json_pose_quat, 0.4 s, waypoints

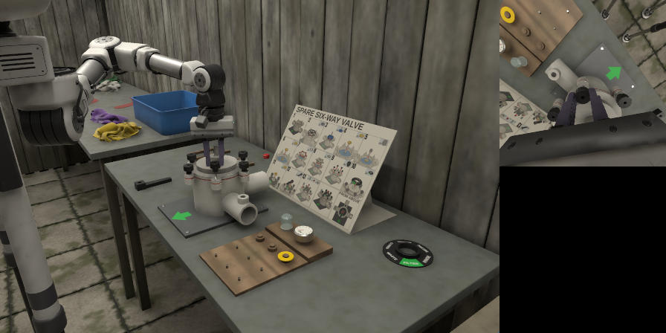R 596 -87 949, 0 0 -100, -78 62 0, 25. Base. Camera 50 -892 1310, 60 72 -37, 76 -65 -3
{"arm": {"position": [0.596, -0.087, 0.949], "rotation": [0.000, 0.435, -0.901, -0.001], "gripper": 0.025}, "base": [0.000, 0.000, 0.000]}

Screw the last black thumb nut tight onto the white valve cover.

{"arm": {"position": [0.597, -0.087, 0.938], "rotation": [0.001, 0.561, -0.828, -0.001], "gripper": 0.016}}
